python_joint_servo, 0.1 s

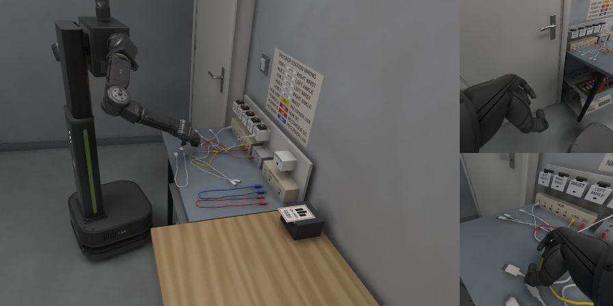R joints -49 52 27 96 112 -45 -37, 292 -437 46, -3 49 -87, 100 7 1, 17, tips 14 19 90, 14 60 91, 5 37 63, -8 33 55, -18 33 50. L joints -49 39 44 131 93 -69 -8, 271 316 181, -14 -51 -85, -97 26 0, 15, tips 14 -20 90, 14 -58 91, 6 -37 62, -8 -34 56, -18 -33 50. Torso joints 780. Base. Camera -400 -1719 843, 52 70 -49, 83 -54 10
right.servo_j([-0.860, 0.903, 0.469, 1.676, 1.946, -0.780, -0.647])
right.gripper.move(0.017)
right.move_thumb(0.014, 0.019, 0.090)
right.move_index(0.014, 0.060, 0.091)
right.move_middle(0.005, 0.037, 0.063)
right.move_ring(-0.008, 0.033, 0.055)
right.move_little(-0.018, 0.033, 0.050)
left.servo_j([-0.848, 0.678, 0.775, 2.292, 1.628, -1.198, -0.144])
left.gripper.move(0.015)
left.move_thumb(0.014, -0.020, 0.090)
left.move_index(0.014, -0.058, 0.091)
left.move_middle(0.006, -0.037, 0.062)
left.move_ring(-0.008, -0.034, 0.056)
left.move_little(-0.018, -0.033, 0.050)
torso.move(0.780)
base.move(0.000, 0.000, 0.000)

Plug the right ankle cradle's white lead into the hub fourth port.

right.servo_j([-0.868, 0.866, 0.431, 1.700, 1.918, -0.747, -0.661])
right.move_ring(-0.009, 0.033, 0.055)
left.move_thumb(0.015, -0.020, 0.090)
left.move_index(0.014, -0.059, 0.092)
left.move_middle(0.006, -0.037, 0.061)
